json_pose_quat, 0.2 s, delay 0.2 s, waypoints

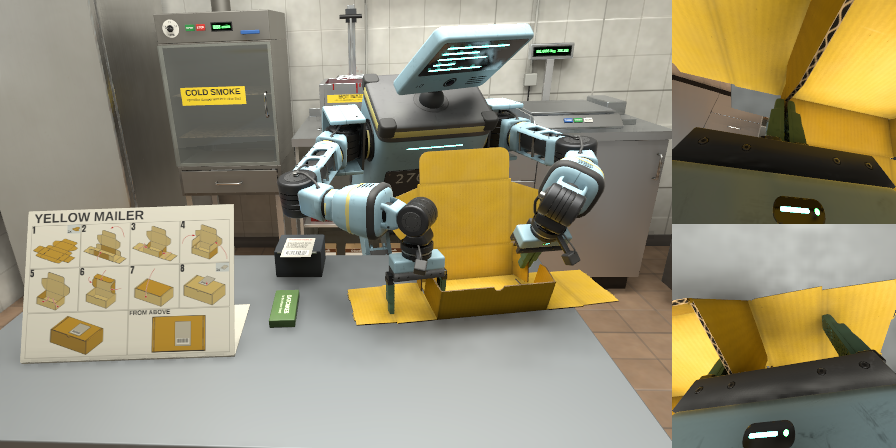R 579 -197 15, 2 0 -100, -3 -100 0, 101. L 538 88 63, -50 3 -87, -7 -100 1, 3. Base. Camera 1451 -527 583, -91 16 -37, 19 98 -4
{"right": {"position": [0.579, -0.197, 0.015], "rotation": [0.001, -1.000, 0.016, -0.011], "gripper": 0.101}, "left": {"position": [0.538, 0.088, 0.063], "rotation": [0.004, -0.965, 0.034, 0.259], "gripper": 0.003}, "base": [0.000, 0.000, 0.000]}

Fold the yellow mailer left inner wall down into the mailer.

{"right": {"position": [0.576, -0.198, 0.001], "rotation": [-0.001, -1.000, 0.012, -0.002], "gripper": 0.100}, "left": {"position": [0.552, 0.087, 0.048], "rotation": [0.002, -0.966, 0.032, 0.255], "gripper": 0.005}}
